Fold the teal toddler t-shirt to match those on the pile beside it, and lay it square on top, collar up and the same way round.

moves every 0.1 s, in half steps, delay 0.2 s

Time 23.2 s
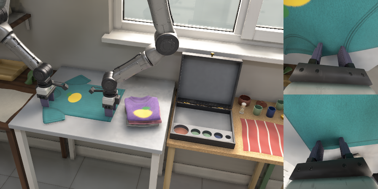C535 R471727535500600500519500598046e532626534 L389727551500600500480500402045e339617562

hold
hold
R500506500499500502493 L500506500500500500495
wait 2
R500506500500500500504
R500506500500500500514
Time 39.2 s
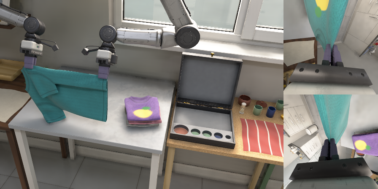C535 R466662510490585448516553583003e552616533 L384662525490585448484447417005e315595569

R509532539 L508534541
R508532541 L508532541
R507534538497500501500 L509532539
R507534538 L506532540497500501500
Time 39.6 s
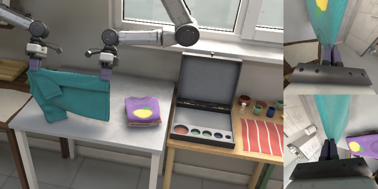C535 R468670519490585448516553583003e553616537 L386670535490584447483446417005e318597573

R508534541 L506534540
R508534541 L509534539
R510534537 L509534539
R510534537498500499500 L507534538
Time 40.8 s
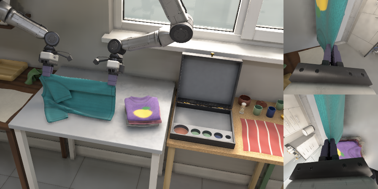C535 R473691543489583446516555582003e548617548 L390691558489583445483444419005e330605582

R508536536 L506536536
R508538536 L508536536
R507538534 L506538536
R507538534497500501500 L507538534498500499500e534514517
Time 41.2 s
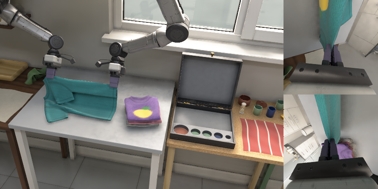C535 R474698549489583445516556581003e544618551 L392698565489583445484444419005e335608584

R508538536 L506538536
R508538536 L508538536499500502500
R507538534 L507538534
R508538532 L508538532
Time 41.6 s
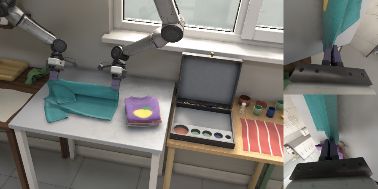C535 R475707557489582444516557581003e539620555 L393707573489582444483443420005e342611587

R507538534 L507538534500500500500
R506536531498500499500 L506536531498500499500
R505534528 L507534529
R504530526 L504530526
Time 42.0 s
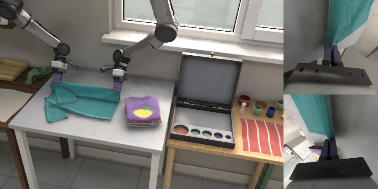C535 R477715564489582444516557581003e533621558 L395715580489582444484442420005e350614588

R505526522 L505528522499500502500
R505522518497500501500 L503522517
R504518515 L504518515
R501514512 L501514512500500500500
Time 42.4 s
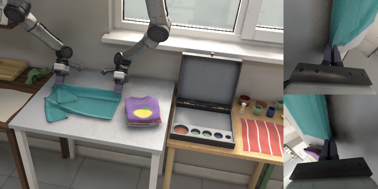C535 R478721570489582443516558580003e525623561 L396721586489581443484442420005e359618589

R500510509 L500510509
L500506504
L499502502
hold
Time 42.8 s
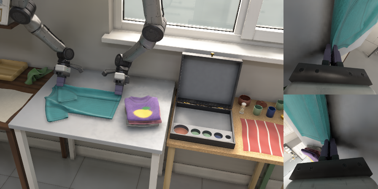C535 R478724572489581442516559579004e520623562 L396724588489581442484441421005e364619589

hold
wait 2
R500502500500500500514 L500500500500500500512
hold
R500500500
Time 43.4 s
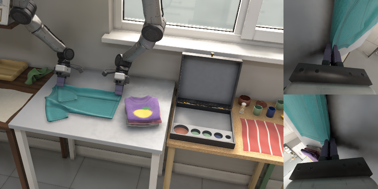C535 R478724572489581442516559579004e520623563 L396724588489581442484441421005e364619589

hold
hold
hold
hold
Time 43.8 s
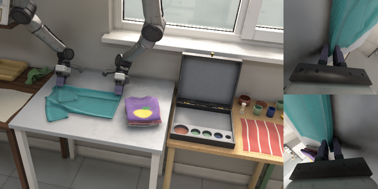C535 R478724572489581443516559580018e519623563 L396724588489581442484441421017e364619589

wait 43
R502498501500500500505 L499498502500500500505
R500494504 L500494504
R502490510503500499510 L502490510502500501510
R501482512 L503484512503500499500
R503478512505500498506e532490508 L503478512505500498512
R502474510510500498500e540486505 L501474512510500498500
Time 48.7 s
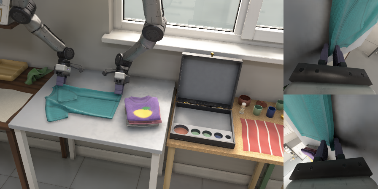C535 R478723573489581443516558580026e521623563 L396723589489581443484442420020e363619590

R500472509516500498506 L502472510517500497506
R501472507519500497500 L501472507520498496500
R502472505520500496506 L501472503520498496506
R501472503522500495500 L499472502522500495500
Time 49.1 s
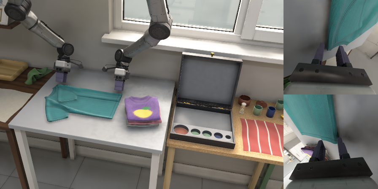C535 R479718576490585449516552584038e528620563 L397718592490585449483448416038e356615591

R500474496524500495500 L499474497524500495500
R498476490526500496500 L498476490524500495500
R498480490521500496500 L499480488521500496500
R497484492515500496500 L500484491515500496500
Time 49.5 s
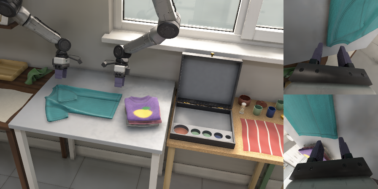C535 R479712576493593463518538591044e537618561 L397712592493593463482462409044e346611590

R498492495510500498500 L500490496510500498500
hold
hold
hold
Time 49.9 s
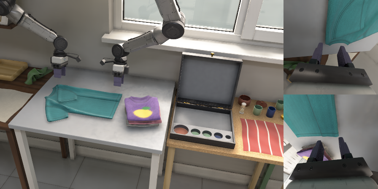C535 R478709574495597475519526595044e541617558 L397709590495596474482474405044e341609588

hold
R499500493500500500488 L500500489501500498492
R498500486503500499500 L501498478503500499500e493498497
R494500473 L499496462504500500500
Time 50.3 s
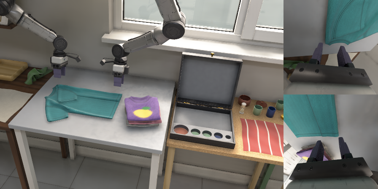C535 R479709574495597475519525595044e542617558 L397709590495597475482474405044e341609588

R493500466505498498500 L502494452505500498500
R490500458507500499500 L500494436507500499500
R490500449509500500500 L501496426508500497500
R489500442510500498500 L504496418510500498500
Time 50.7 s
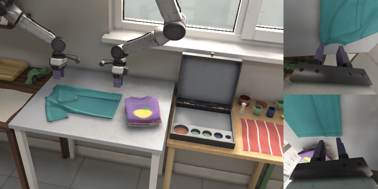C535 R478709570496597477518523596032e542618555 L397708584496597477481477405036e338609585

R489502442510500498500 L504496414510500498500
R487502441510500498500 L505498412512500499500
R489502442510500498500 L502500413512500499500
R489500442512500499500e500506467 L506500415511500496500
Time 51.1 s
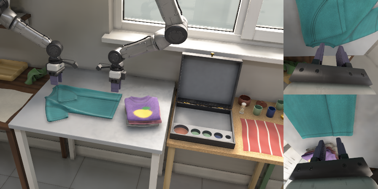C535 R476709560497598483519517597032e543619548 L398707570497598483481483403036e335611577

R489500442512500499500 L505500417511500496500
R488504444510500498500 L505502417508500497500
R488508444507500499500 L505508417507500499500
R490516445505500498500 L504520418507500499500e515518452
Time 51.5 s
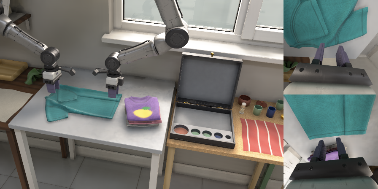C535 R473709547498600491519509598032e543621541 L398707550499600492481492402036e334613565

R489524447505500498500 L508528420
R488530449505500498500 L505536426504500500500
R489530451504500500500 L505538430504500500500
R494528460504500500500 L505536441504500500500
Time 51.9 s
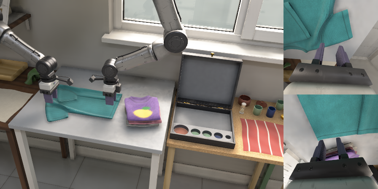C535 R471713536500600496519504598032e540623533 L400711533500600496481496402036e336617555

R495524467 L504530451503500499500
R495520478503500499500 L500524465503500499500
R497514483 L502516477
R499506493 L501508487
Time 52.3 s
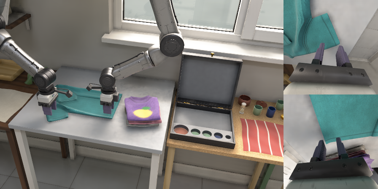C535 R469718527500600499519501598032e536625527 L401718521500600499481499402036e342620545

R499502497
hold
hold
R500502500 L500504500
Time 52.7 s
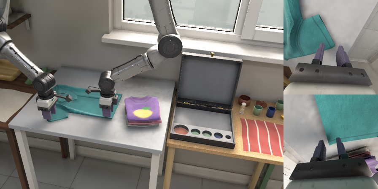C535 R469720525500600500519500598032e535625525 L401720517500600500481500402036e344621543

R500506500 L500508500
R500512500 L500512500
R502516501 L500514500
R502518501 L498518499
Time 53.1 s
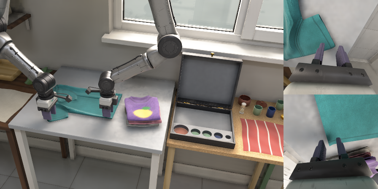C535 R469721525500600499519500598032e534626525 L401721517500600500481500402036e344621543

R502518501502500501500 L498518499502500501500
R500518500 L499518497
R500518500 L501518498
R500514500 L500514500
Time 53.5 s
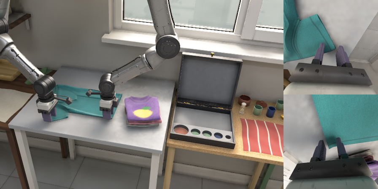C535 R469724525500600500519500598032e532626525 L401724517500600500481500402036e346622542

R500508500 L500510500
hold
hold
hold
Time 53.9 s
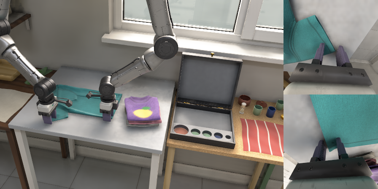C535 R469727525500600500519500598032e531627525 L401727517500600501481501402036e348623541

R502504501500500500496 L500506500497500501496
R501504503 L499506502
hold
hold
R500504500497500501496 L498506499500500500494
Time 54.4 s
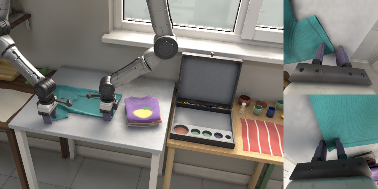C535 R469727525500600501519499598028e530627525 L401727517500600501481501402032e348623541

R502504501
R502504501
L499506497497500501500
hold
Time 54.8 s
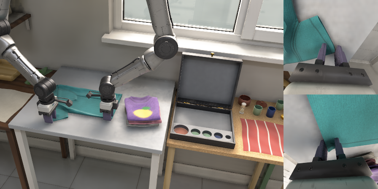C535 R469727526500600500519500598024e531627525 L401727518500600502481502402026e348623541

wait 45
R502504501500498500495 L499506497497500501495
L498506499
R501504503500500500500
hold
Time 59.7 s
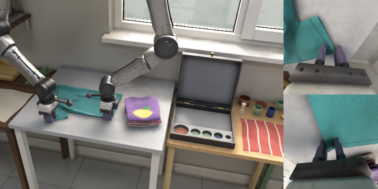C535 R469727526500600500519500598024e531627526 L401727518500600501481501402026e348623541

hold
hold
R501504498499500502496 L499506497498500499495
L498506499
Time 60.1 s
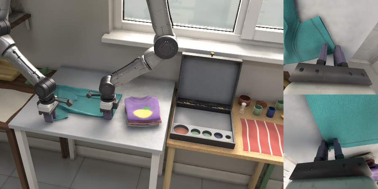C535 R469727526500600500519500598019e531627526 L401727518500600501481501402021e348623541

R503504499
R502504501500500500495 L498506499499500502496
hold
L498506499
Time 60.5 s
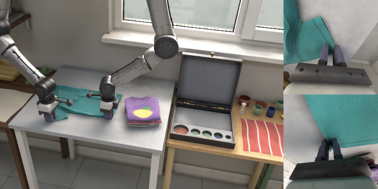C535 R469727526499600500519500598016e531627526 L401727518501600501481501402017e348623542

R502504501498500499497 L498506499497500501496
L500506500
R502504501
L499506502500500500500
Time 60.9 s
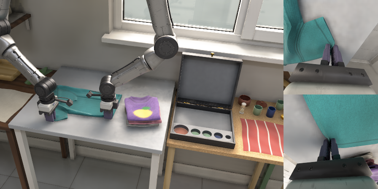C535 R469727526500600500519500598008e531627526 L401727518500600501481501402009e348623542

R501504503500500500497 L499506502500500500497
hold
R502506501500500500504 L498506499500500500504
hold
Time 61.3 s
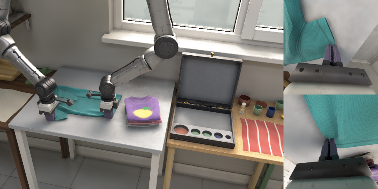C535 R469727527500600500519500598003e531627526 L401727519500600501481501402003e348623542

R503504503500500500495 L499506502499500502495
hold
hold
hold
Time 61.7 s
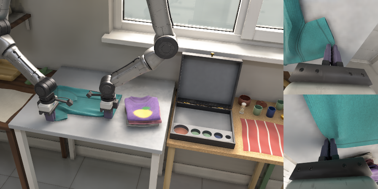C535 R469727527500600500518500598004e531627526 L401727518500600500481500402005e348623542

hold
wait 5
L499502502
R503502503 L498498504
R503498503 L498492504
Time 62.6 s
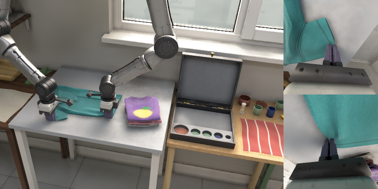C535 R469727527500600500518500598003e531627526 L401727518500600500481500402002e348623542

R501496503 L498486504
R500492500 L501478503e488494512
R500490500500502500500 L500474504499500497500
R501488503e507496508 L502472510
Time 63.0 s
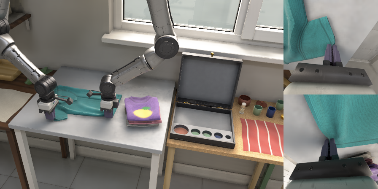C535 R470726527500600500518500598003e531627526 L401725519499600500481500402002e347623542

R501488503 L502470510
R501488503 L503466512
R504488502 L502466514
R502486505 L501466518
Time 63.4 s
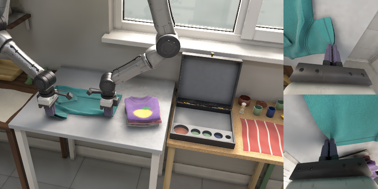C535 R470724528500600500519500598003e533626527 L401719521500600500481500402002e343621545

R501486507497500501500 L504466520497502501500
R499486506 L505464524
R501486507496500500500 L505464528496500500500
R501488507496500500500 L503464532
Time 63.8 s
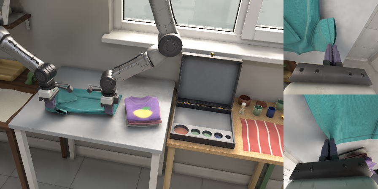C535 R470721528500600500519500598003e535625528 L402712524500600499481499402002e339619548

R502490510496500500500 L505468537496500500500
R504490511 L507472538496500500500
R503490512496500500500 L506478540495500502500
R501494512492500503500 L504484539492500503500
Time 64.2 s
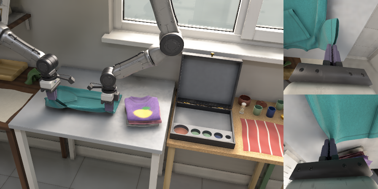C535 R470718530499600497519503598003e537625529 L403705530500600497480497402002e336616552

R501496513489500504500 L507488538490500502500
R503496512486500502500 L505492537488500503500
R503496512486500502500 L505494537486500502500e505498542
R502498514486500502500 L506494540486500502500
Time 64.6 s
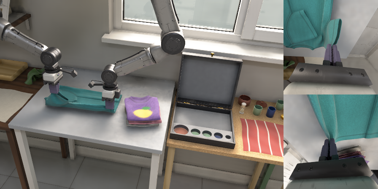C535 R471717533498600491519509598003e538624532 L404701539499600491481491402002e335615558

R502498514486500502500 L506494540485500504500
R502498514485500504500 L506496540485500504500
R503498512485500504500 L505500542483500503500
R504500515483500503500 L505504542483500503500
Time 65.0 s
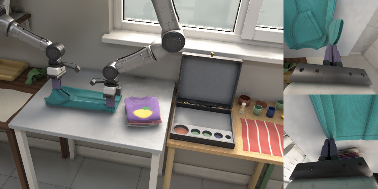C535 R471716535496598481519519596003e539623536 L405699547496598480481480404002e336615566

R502502514483500503500 L507508543483500503500
R502506514483500503500 L507514543483500503500
R503508512483500503500 L508520545483500503500
R504508515481500503500 L508524545483500503500
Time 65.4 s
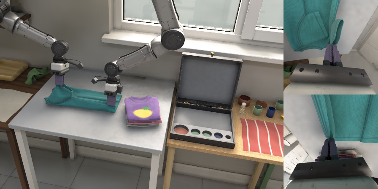C535 R472716538494595470518531593003e539623541 L406700556494595469481469407002e338614573

R504510515483500503500 L507524543483500503500
R503510512484500502500 L507524538486500502500
R502510510486500502500 L504526535486500502500
R501508512488500503500 L505530533488500503500
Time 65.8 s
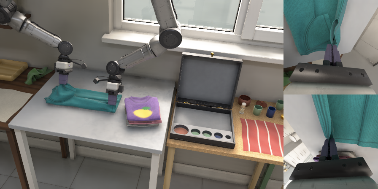C535 R473718541492591459517542589003e537623545 L408705565492591458482457411002e344616579

R501508512489500504500 L505532533488500503500
R500510509490500502500 L505532528490500502500
R501510507490500502500 L506532527490500502500
R501508507490500502500 L504530521493500501500
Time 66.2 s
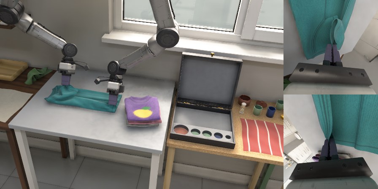C535 R473720543490587451517550585003e534624548 L409711572491586450483449416002e351618583

R502508505491500500500 L504528520493500501500
R500508504494500499500 L501526513495500502500
R501506503496500500500 L501522512495500502500
R503504503496500500500 L501516507
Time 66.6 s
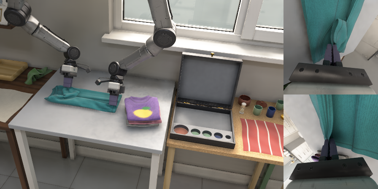C535 R473722545489583446516555582003e531624550 L409717576490583445484444419002e359620584

R501504503497500501500 L502510505497500501500
L500506504
hold
hold
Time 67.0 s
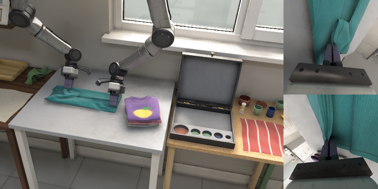C535 R473723545489582444516557581003e529625550 L410721577489582443484442420002e364621584

hold
L497500497
L494502493
L493504492
L493502492
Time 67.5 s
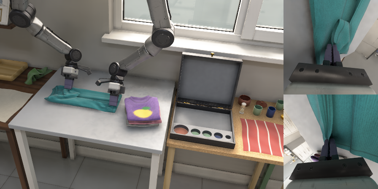C535 R473723545489582444516557581003e529625550 L409721577489582444484443420002e364621584

L494502493
R500502500 L494502493
L494504493
L494502495
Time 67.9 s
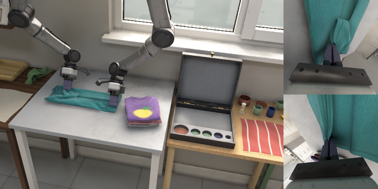C535 R473723545489582444516557581003e529625550 L408721576489582444484442420002e363622583

L495502496
hold
hold
hold
